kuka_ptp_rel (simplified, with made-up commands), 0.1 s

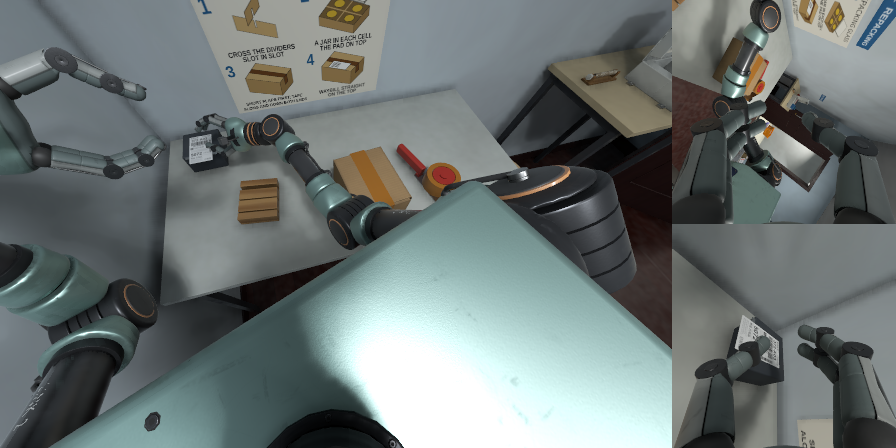R joints 32 -9 66 56 -48 -38, 739 4 162, 67 71 -23, 47 -17 87, 30, tips 0 -24 145, 12 23 147, -12 23 147. L joints 46 4 125 83 -112 -168, 427 43 451, 11 -90 -43, 41 -35 84, 40, tips 0 29 146, 12 -28 147, -12 -28 147. Torso joints 659. Base. Camera 105 -30 639, 37 -24 -90, -54 -84 0

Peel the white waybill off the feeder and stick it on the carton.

R: PTP_REL {A1 0.02, A2 -0.08, A3 -0.03, A4 -0.12, A5 0.02, A6 0.02}
R: GRIP(30.2)
L: PTP_REL {A1 -0.04, A2 0.31, A3 0.00, A4 0.25, A5 0.23, A6 -0.01}
L: GRIP(40.2)
SET_base({forward -1.9, left 3.7, turn_left 0.78})
